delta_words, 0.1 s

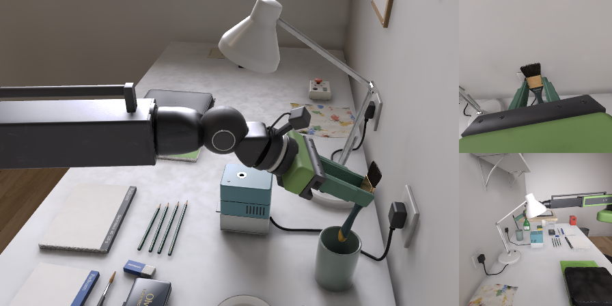R 218 437 544, 89 46 2, 2 0 -100, 34. Camera 654, 0 56 83, 100 0 0

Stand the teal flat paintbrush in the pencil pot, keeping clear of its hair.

R down 30 tipleft 1 close 12
